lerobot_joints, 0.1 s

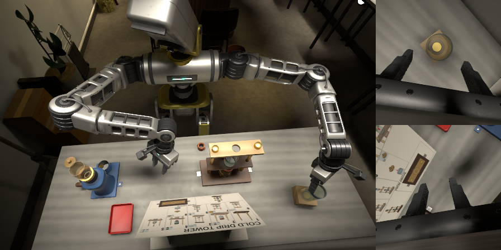R joints 109 26 -106 116 -93 89 -49, 404 -104 1003, 25 -23 -94, -68 -73 0, 40. L joints 86 77 -92 85 -104 69 -137, 482 524 947, 29 18 -94, 53 -85 0, 90. Torso joints 424. Base. Camera 642 6 1705, -52 1 -86, 5 100 -2
{"right_j1.pos": 109.3, "right_j2.pos": 25.8, "right_j3.pos": -106.0, "right_j4.pos": 115.7, "right_j5.pos": -92.7, "right_j6.pos": 89.1, "right_j7.pos": -49.1, "right_grip.pos": 36, "left_j1.pos": 86.3, "left_j2.pos": 77.2, "left_j3.pos": -91.9, "left_j4.pos": 85.4, "left_j5.pos": -104.0, "left_j6.pos": 69.4, "left_j7.pos": -136.7, "left_grip.pos": 82, "t1.pos": 423.9, "forward.pos": 0.0, "left.pos": 0.0, "turn_left.pos": 0.0}

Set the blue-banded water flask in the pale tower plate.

{"right_j1.pos": 109.4, "right_j2.pos": 25.7, "right_j3.pos": -105.9, "right_j4.pos": 115.6, "right_j5.pos": -92.7, "right_j6.pos": 89.1, "right_j7.pos": -49.0, "right_grip.pos": 36, "left_j1.pos": 85.8, "left_j2.pos": 76.8, "left_j3.pos": -92.1, "left_j4.pos": 84.8, "left_j5.pos": -104.0, "left_j6.pos": 68.8, "left_j7.pos": -136.9, "left_grip.pos": 82, "t1.pos": 423.9, "forward.pos": -0.1, "left.pos": 0.0, "turn_left.pos": 0.0}
